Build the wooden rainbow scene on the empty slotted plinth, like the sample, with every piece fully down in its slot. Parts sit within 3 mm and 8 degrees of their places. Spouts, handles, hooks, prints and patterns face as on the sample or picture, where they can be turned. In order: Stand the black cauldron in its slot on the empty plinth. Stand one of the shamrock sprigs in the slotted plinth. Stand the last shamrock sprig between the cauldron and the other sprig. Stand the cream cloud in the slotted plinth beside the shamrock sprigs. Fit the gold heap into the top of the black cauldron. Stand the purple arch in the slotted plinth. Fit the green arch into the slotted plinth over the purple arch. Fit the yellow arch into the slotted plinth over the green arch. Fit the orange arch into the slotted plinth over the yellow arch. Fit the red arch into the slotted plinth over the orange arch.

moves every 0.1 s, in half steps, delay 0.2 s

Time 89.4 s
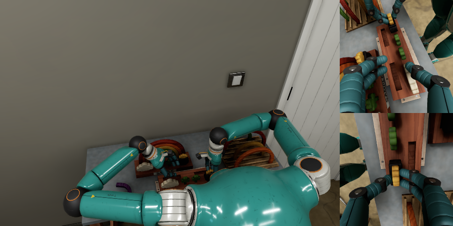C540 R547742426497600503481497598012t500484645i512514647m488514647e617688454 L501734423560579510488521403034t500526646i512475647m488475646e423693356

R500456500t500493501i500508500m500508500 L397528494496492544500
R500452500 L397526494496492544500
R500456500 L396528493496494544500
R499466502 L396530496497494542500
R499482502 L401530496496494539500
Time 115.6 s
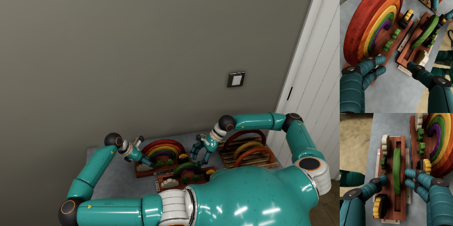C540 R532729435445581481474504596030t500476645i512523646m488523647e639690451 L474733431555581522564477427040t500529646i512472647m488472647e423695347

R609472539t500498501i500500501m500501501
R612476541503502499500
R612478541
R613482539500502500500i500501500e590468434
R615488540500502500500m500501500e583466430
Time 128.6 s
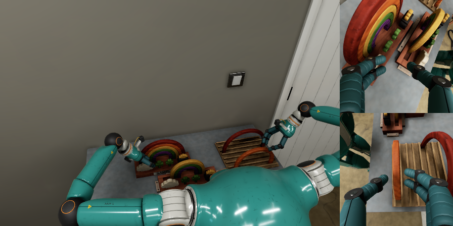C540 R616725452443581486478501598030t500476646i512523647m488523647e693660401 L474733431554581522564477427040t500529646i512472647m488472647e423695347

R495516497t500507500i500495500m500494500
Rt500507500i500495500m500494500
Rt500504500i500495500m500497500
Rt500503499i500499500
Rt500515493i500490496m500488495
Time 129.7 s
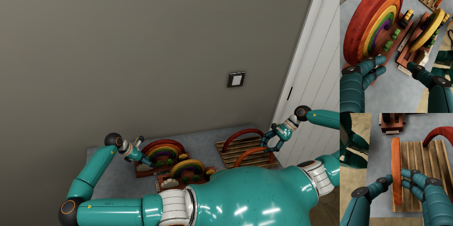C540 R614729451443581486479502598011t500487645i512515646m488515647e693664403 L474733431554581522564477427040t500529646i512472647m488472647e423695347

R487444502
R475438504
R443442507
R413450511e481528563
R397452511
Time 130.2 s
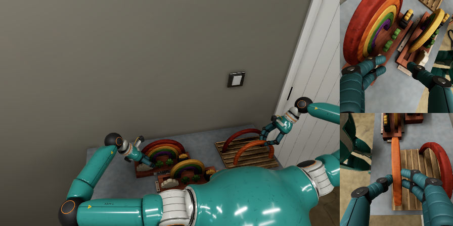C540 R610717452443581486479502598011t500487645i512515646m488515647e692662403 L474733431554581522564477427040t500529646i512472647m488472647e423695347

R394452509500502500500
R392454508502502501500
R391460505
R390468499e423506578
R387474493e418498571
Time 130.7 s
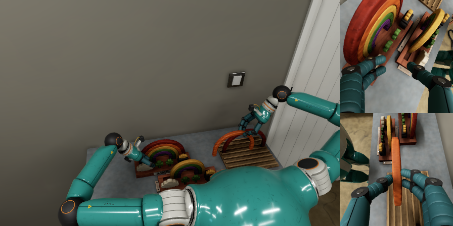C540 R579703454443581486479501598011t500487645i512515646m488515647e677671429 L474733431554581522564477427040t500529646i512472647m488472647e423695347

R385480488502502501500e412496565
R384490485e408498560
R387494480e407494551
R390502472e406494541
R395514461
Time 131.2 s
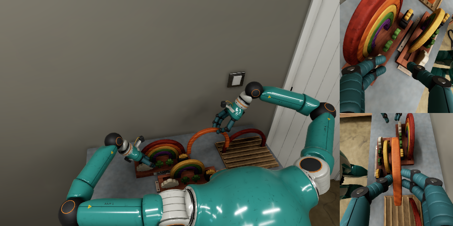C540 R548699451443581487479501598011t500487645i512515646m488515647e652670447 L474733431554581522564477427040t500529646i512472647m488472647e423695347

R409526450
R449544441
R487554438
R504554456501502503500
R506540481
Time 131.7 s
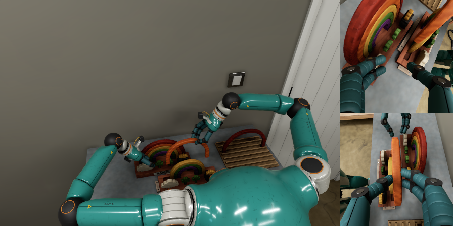C540 R529708436443581487479501598011t500487645i512515646m488515647e636672452 L474733431555581522564477427040t500529646i512472647m488472647e423695347

R503522495
hold
hold
hold
R503514499504498500500
R503526499506498501500t500530482i500474487
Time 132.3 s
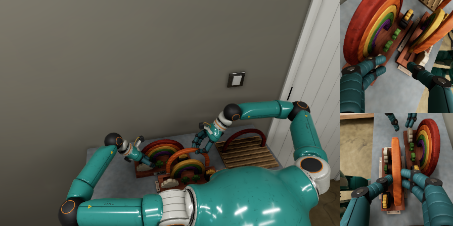C540 R530713434442580487480501598011t500487645i512515646m488515647e637675452 L474733431554581522564477427040t500529646i512472647m488472647e423695347

R501532498
R500532500
R500530500
R500526500e500506500
R501516498
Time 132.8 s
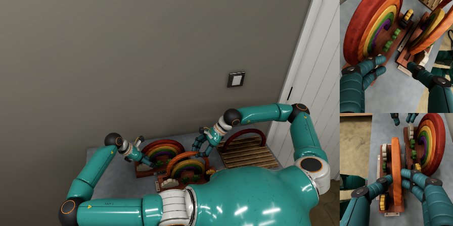C540 R530721434442581489479498598011t500487645i512515646m488515647e637679452 L474733431554581522564477427040t500529646i512472647m488472647e423695347

hold
hold
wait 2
R499502502
R499506502
R500508500
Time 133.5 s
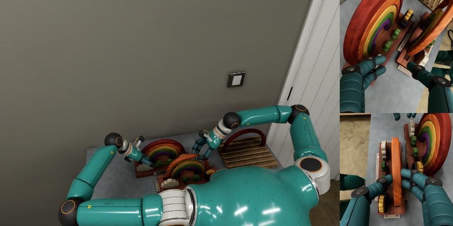C540 R530723434442580489479498598011t500487645i512515646m488515647e638679452 L474733431554581522564477427040t500529646i512472647m488472647e423695347

R500510500
R500510500
R500510500
R500510500
R502510501
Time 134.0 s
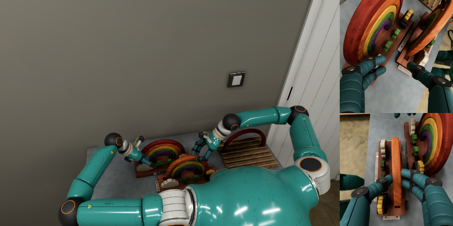C540 R530726434442580489479498598011t500487645i512515646m488515647e638681452 L474733431554581522564477427040t500529646i512472647m488472647e423695347

R502510501
R500510500
R500510500
R500508500
hold
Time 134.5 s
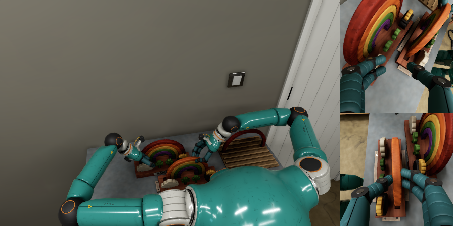C540 R530728434441580489479498598011t500487645i512515646m488515647e638683452 L474733431554581522564477427040t500529646i512472647m488472647e423695347

R500500500
hold
hold
hold
hold
hold
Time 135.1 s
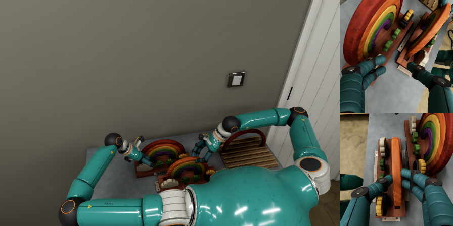C540 R530728434442580489479498598011t500487645i512515646m488515647e638683452 L474733431554581522564477427040t500529646i512472647m488472647e423695347

Rt500519491i500483493m500482493
Rt500503499i500497499m500497499
Rt500499500i500501500m500501500
Rt500498500i500503500m500503500
Rt500497500i500503500m500503500
Rt500494500i500506500m500506500
R500500500t500490500i500508500m500508500
Ri500505500m500506500
Rt500495500
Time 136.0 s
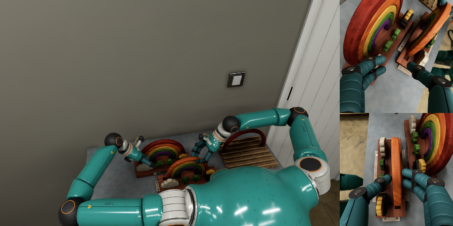C540 R530728434442580489479498598023t500481646i512521647m488520647e638683452 L474733431554581522564477427040t500529646i512472647m488472647e423695347

hold
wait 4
R502494501
R508478502
R519464506t500502499i500498499m500497499
R537460516t500506498i500496499m500495498
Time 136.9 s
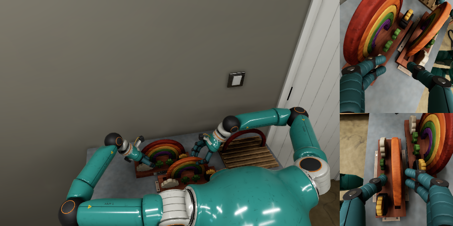C540 R530728434442580489479498598033t500474646i512524647m488525647e638682452 L474733431554581522564477427040t500529646i512472647m488472647e423695347

R558464528t500502500i500499500m500498500
R580470541t500504499i500497499m500496499
R594474549498500499500t500498501i500501501m500501501
R597476553
R595476552t500498501e577480449
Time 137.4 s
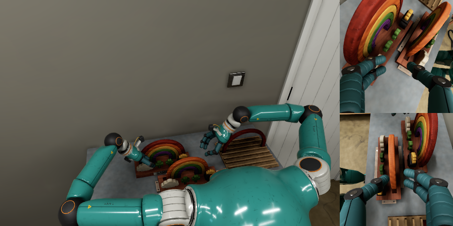C540 R546718441442580489479498598026t500478645i512521646m488521646e657676445 L474733431555581522564477427040t500529646i512472647m488472647e423695347

R595480552m500501500
R597484553
R598492554498500499500
R598494554
R597500553499500497500
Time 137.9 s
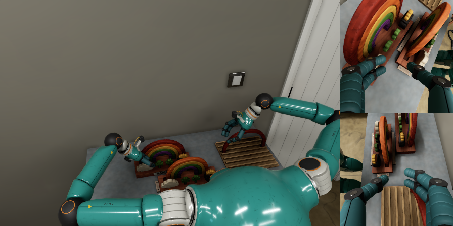C540 R572712456442580489480498598029t500476646i512523647m488522647e676673431 L474733431555581522564477427040t500529646i512472647m488472647e423695347

R597504553e528490467
R596506554498500499500e523490472
R595508552
R588508548
R574510540
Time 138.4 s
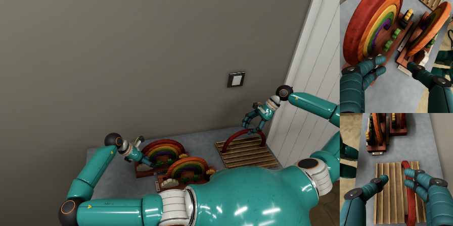C540 R599713471442581489480500598029t500476646i512523647m488523647e683671422 L474733431554581522564477427040t500529646i512472647m488472647e423695347

R554506531
R533504519
R514502508
hold
hold
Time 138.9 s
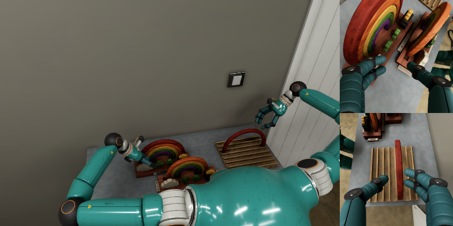C540 R615714479442581489480499598029t500476646i512523647m488523647e684672421 L474733431554581522564477427040t500529646i512472647m488472647e423695347

R491514504498500499500
R486528508498498499500
R483536506
R484536504t500504500i500495500m500496500
R487534499t500505500i500494500m500495500
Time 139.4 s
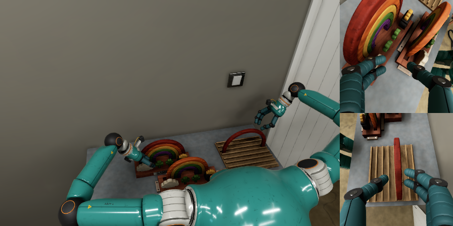C540 R613718481443581488479500598029t500476646i512523647m488523647e683675423 L474733431554581522564477427040t500529646i512472647m488472647e423695347

R489528499t500505500i500494500m500495500
R494516499t500505500i500494500m500495500
Rt500505500i500494500m500495500
Rt500505500i500494500m500495500
Rt500500499i500499500m500495500
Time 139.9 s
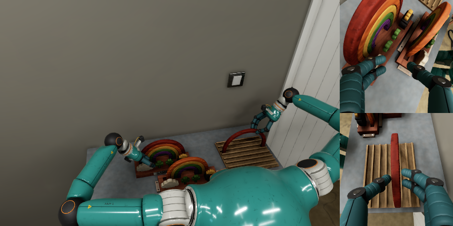C540 R610725481443581488479500598017t500483646i512516647m488517647e682677424 L474733431554581522564477427040t500529646i512472647m488472647e423695347

Rt500507497i500494497m500495498
Rt500520491i500484493m500486494
Rt500531483i500476488m500479489
Rt500533481i500474487m500476488
R500496500
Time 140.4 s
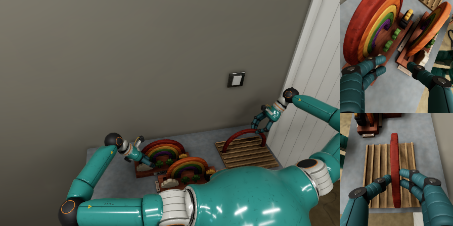C540 R610725481443581488479500598012t500484645i512513647m488513647e682677424 L474733431554581522564477427040t500529646i512472647m488472647e423695347

R500480500m500476488
R498460499
R489448496e493474505
R474444490e492476507
R446452478e489486512
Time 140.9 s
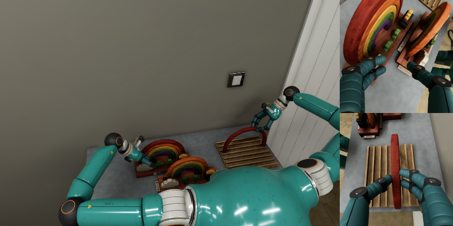C540 R609719480443581488479500598011t500485645i512513647m488513646e682674424 L474733431554581522564477427040t500529646i512472647m488472647e423695347

R417470464e481494521
R401470460
R397474458
R400476457
R400474457
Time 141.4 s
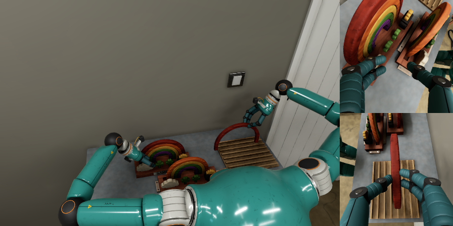C540 R590709472443581488479500598011t500485645i512513647m488513646e676672430 L474733431554581522564477427040t500529646i512472647m488472647e423695347

R399474459
R397474458e441486543
R397472458
R398474456
R399478454501500503500
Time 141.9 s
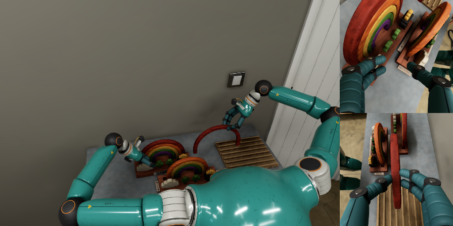C540 R562702460443581487479501598011t500486645i512513647m488513646e661669442 L474733431554581522564477427040t500529646i512472647m488472647e423695347

R400480453
R405490444502502501500e422478527
R420508434e434480520
R451530428
R484548436501500503500
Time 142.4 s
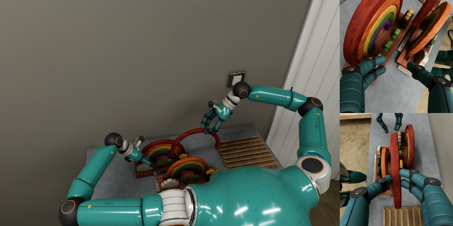C540 R535697446443581488479500598011t500486645i512513647m488513646e640665450 L474733431554581522564477427040t500529646i512472647m488472647e423695347

R499550458
R501540482
R500522496
hold
hold
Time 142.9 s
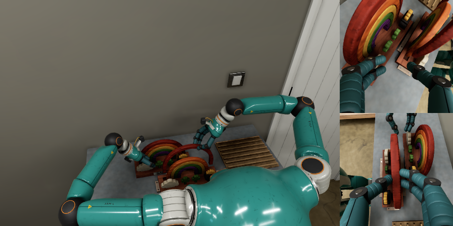C540 R531709434442581488479500598011t500486645i512513647m488513646e638669452 L474733431554581522564477427040t500529646i512472647m488472647e423695347

hold
R501510507495500497500
R497518514490502497500
R496526516487502495500
R496528519485500494500
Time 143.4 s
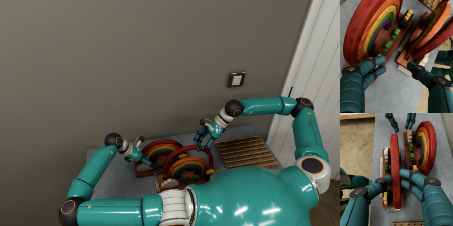C540 R531710435443581486480503598011t500486645i512513647m488513646e638669452 L474733431554581522564477427040t500529646i512472647m488472647e423695347

R496528519484500496500
R495528518486500497500t500530482m500475487
R496524516489500496500
R498520512490500497500
R499510506
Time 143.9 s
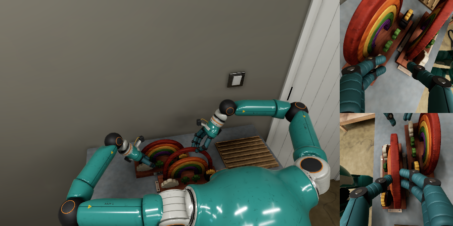C540 R530718440447581474481518596011t500486645i512513647m488513646e635677453 L474733431554581522564477427040t500529646i512472647m488472647e423695347

hold
R500500500500500500500
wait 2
R502502501
R501504503
R501506503
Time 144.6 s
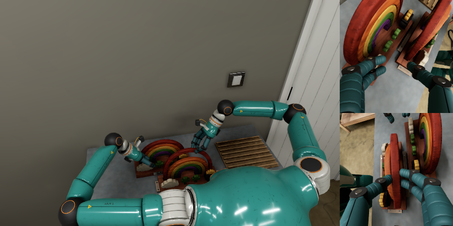C540 R529720441447580473481520596011t500486645i512513647m488513646e634679453 L474733431554581522564477427040t500529646i512472647m488472647e423695347

R500506500501500498500
R499504497503502499500
R498502496506504501500
R497502498
R496502500503502499500
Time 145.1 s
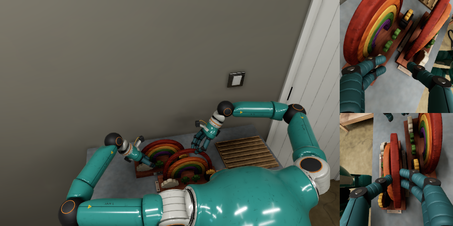C540 R529721441447581475482518597011t500486645i512513647m488513646e635679453 L474733431554581522564477427040t500529646i512472647m488472647e423695347

R497504501502500501500
R500504500501500503500
R502504504498500503500
R503504506
R502502504502500504500
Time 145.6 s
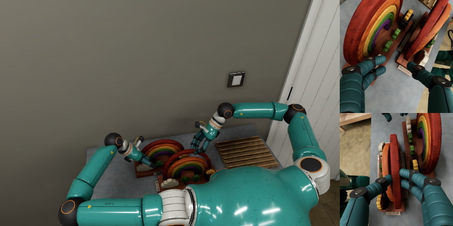C540 R529722441446581476482517597011t500486645i512513647m488513646e635680453 L474733431554581522564477427040t500529646i512472647m488472647e423695347

R504500498509500505500e511490497
R505500491510500503500
R504500489508498502500
R503500490508498502500
R503500490508500502500
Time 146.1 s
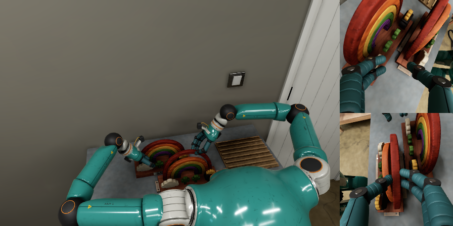C540 R530722440444580480481511598011t500486644i512514647m488513646e637678452 L474733431554581522564477427040t500529646i512472647m488472647e423695347

R502500488506500501500
R502500488506500501500
R502500488508498502500t500529484i500473486m500474486
R504502489508498502500
R503502490506500501500
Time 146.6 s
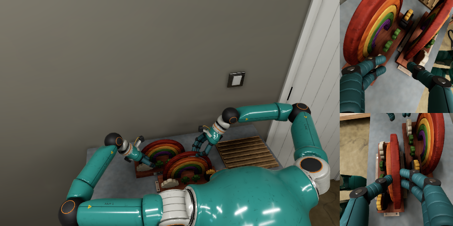C540 R530722437442580485481504598011t500486644i512514647m488513646e638677452 L474733431554581522564477427040t500529646i512472647m488472647e423695347

R501500489506500501500
R501502489506500501500
R501506494
R501510498
R500510500
